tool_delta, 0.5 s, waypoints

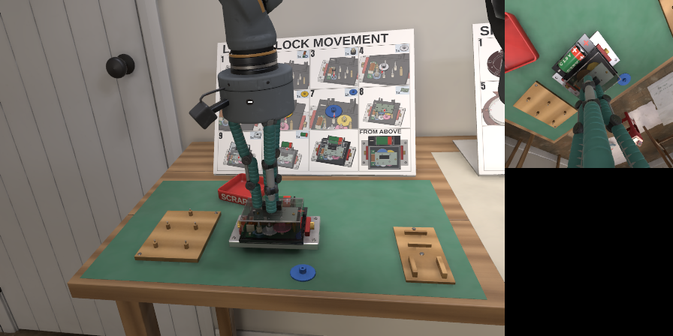R -5 295 540, 1 100 1, 98 -1 -18, 15. Base. Camera 1168, -4 41 91, 100 9 0

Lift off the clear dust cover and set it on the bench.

R500504451500500500485 B500500500
